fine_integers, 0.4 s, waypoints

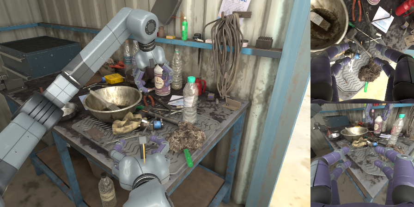R 381 503 146, -10 97 -24, 100 9 -2, 70, tips 22 -45 176, 22 45 176, -22 45 176, -22 -44 176. L 456 847 202, 13 35 -93, 98 9 17, 71, tips 22 45 175, 22 -45 175, -22 -44 174, -22 44 174. Camera 404 23 539, 5 88 -47, 100 -8 -4
38068,50334,14579,-13170,-14249,-10042,7011,2211,-4471,17592,2211,4459,17589,-2211,4517,17570,-2211,-4431,17592,45594,84659,20188,-19548,-22136,-5375,7096,2211,4494,17455,2211,-4522,17468,-2211,-4442,17440,-2211,4434,17421

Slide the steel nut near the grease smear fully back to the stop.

done
